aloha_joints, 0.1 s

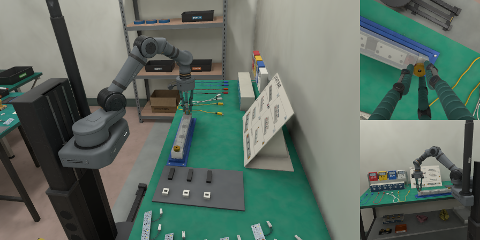R joints -74 29 39 86 -18 65 -39, 396 450 83, 0 -1 -100, -92 39 -1, 28. Torso joints 798. Base. Camera 600 -778 734, -17 85 -50, 98 16 -7
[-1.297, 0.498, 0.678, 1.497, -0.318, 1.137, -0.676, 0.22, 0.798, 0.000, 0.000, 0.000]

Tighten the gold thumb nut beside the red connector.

[-1.358, 0.578, 0.675, 1.498, -0.317, 1.121, -0.217, 0.15, 0.798, 0.000, 0.000, 0.000]
